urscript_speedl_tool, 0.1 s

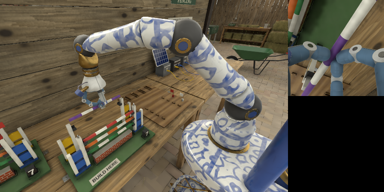R -200 354 491, 1 100 0, -73 1 69, 7, tips 0 -17 133, 7 5 133, -6 5 133. Base. Camera 1407, 0 53 85, 100 0 0

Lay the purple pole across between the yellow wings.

speedl(in_tool([-0.004, -0.003, 0.028, 0.00, -0.10, 0.00]), a=5)
rq_move(255)
set_thumb([0.000, 0.000, 0.000])
set_index([0.000, 0.000, 0.000])
set_middle([0.000, 0.000, 0.000])
set_base([0.000, 0.000, 0.00])
